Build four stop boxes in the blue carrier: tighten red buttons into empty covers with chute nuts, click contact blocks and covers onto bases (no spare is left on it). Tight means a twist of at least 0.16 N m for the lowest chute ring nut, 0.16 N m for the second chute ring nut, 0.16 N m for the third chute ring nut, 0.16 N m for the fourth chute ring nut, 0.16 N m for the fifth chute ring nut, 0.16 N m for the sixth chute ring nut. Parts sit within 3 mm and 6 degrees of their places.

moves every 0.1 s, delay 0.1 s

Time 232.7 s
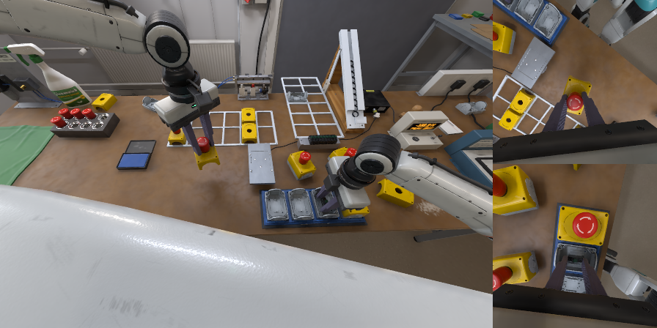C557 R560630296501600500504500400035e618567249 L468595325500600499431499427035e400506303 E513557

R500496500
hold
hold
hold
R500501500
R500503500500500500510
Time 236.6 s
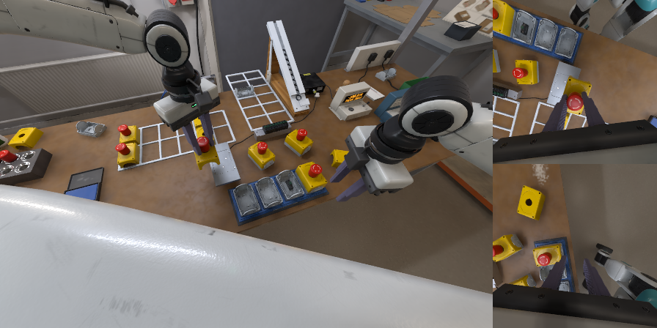C557 R560603296500600500504500400043e620554255 L468595325500600499431499427035e400506302 E513557

hold
R515498500e510488489 L516502497
R531495500e518482477 L532505494
R543493500e519483470 L545507492
R548492500 L550507491
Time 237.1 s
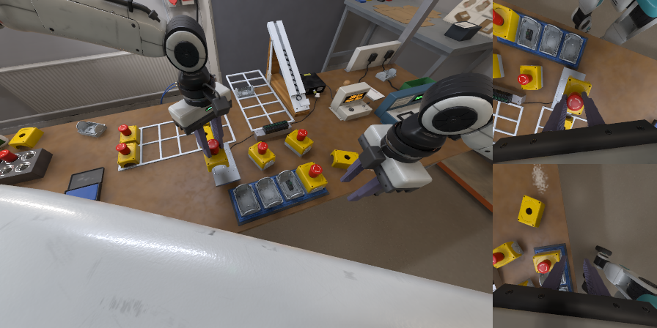C557 R572601296500600500504500400043e626548247 L480597323499600499431499427035e411505308 E513557

R549492500 L551508489
R548492499 L551508488e548502511
R541493499 L552507488e550501507
R531495500 L552507487e549505505
R516497500 L551507486e548507502
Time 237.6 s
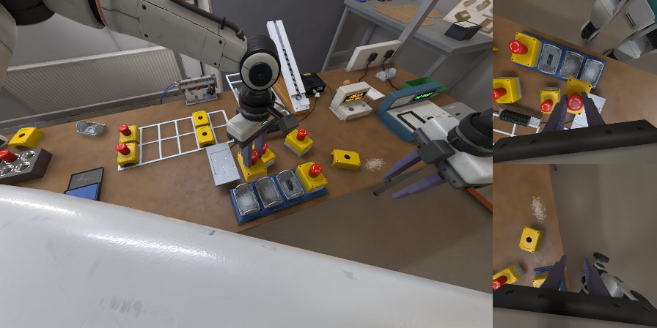C557 R596597296500600500504500400043e632543232 L509601317499600499431499427035e439506314 E513557

R505499500 L550508486e549508498
L550508485e547510495
L548507484500501499500e544512493
L541505487e537509491
L531504490
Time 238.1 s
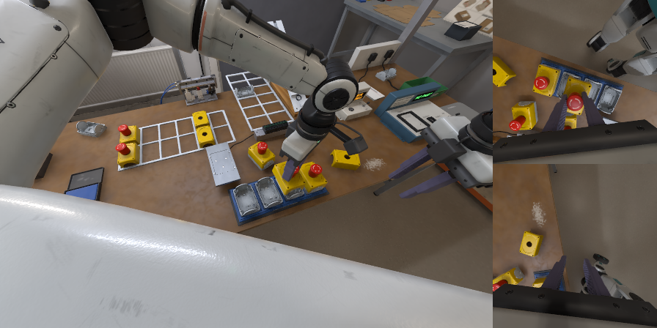C557 R597597296500600500504500400043e632543231 L535605309499600499431498428035e465512311 E513557

L517502494
hold
hold
hold
hold
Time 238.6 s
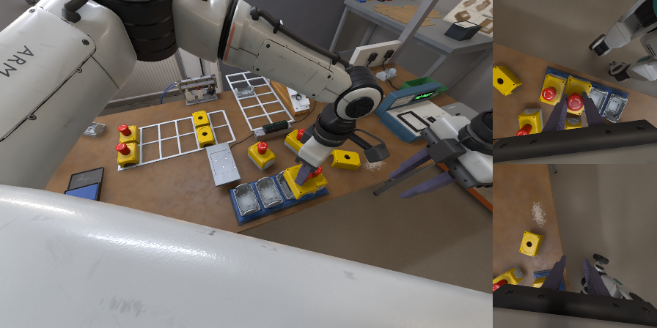C557 R597597296500600500504500400043e632542231 L540606307500600499431499428035e469513310 E513557

hold
L494504508501500500500
L490508515
L492514512
L496519506
L498519502
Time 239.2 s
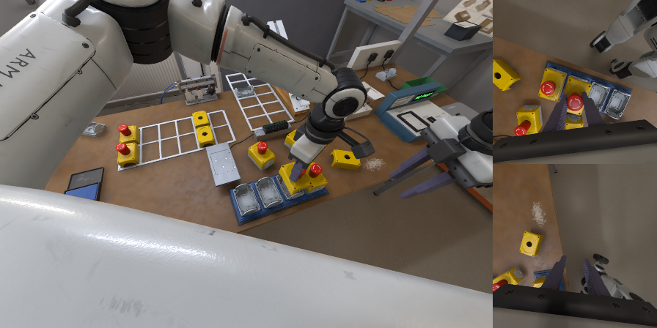C557 R597597296500600500504500400043e632543231 L537611312500600499431500428035e467517312 E513557

L500517501501500500500
L500514500
L500510500
Le502499499
L500501500
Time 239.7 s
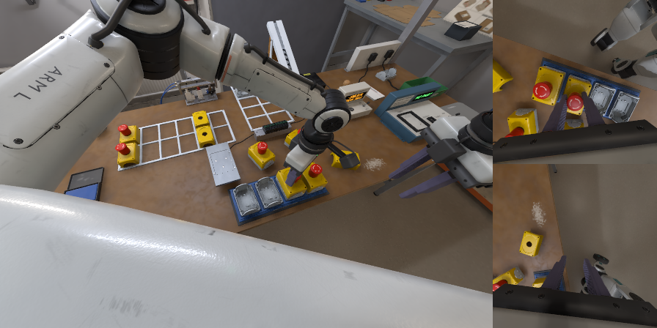C557 R597597296500600500504500400043e632542231 L536618312500600500431500428035e468520312 E513557

hold
hold
L500501500500500500510
L500501500500500500509
hold
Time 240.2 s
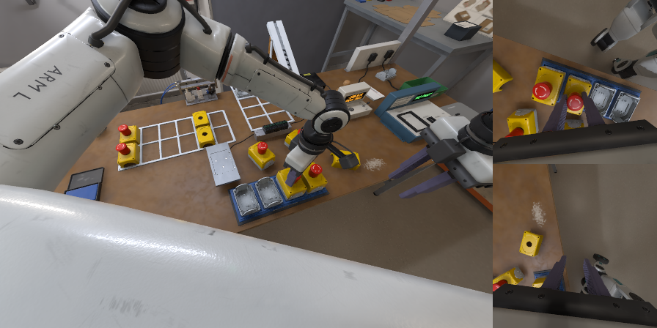C557 R597597296500600500504500400043e632543231 L536618312500600500431500428045e468520312 E513557

hold
L500502500
L500505500
L500506500
L500507500
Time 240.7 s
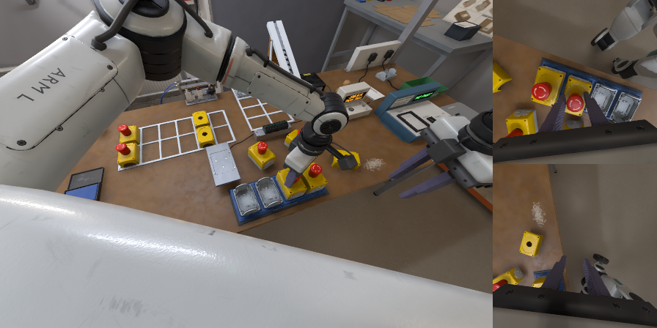C557 R597597296500600500504500400043e632543232 L536620312500600500431500428044e468521312 E513557

L500510500
L499513500
L499514500
L500514500
L500509500
L500500500
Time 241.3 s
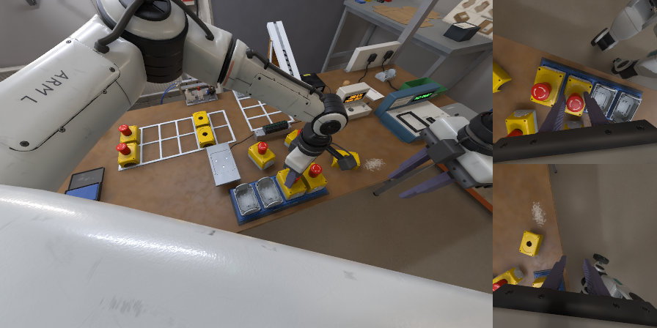C557 R597597296501600500504500400043e633543232 L537620313500600500431500428044e469521313 E513557

L500496500500500500481
L500496500
hold
L500499500
hold
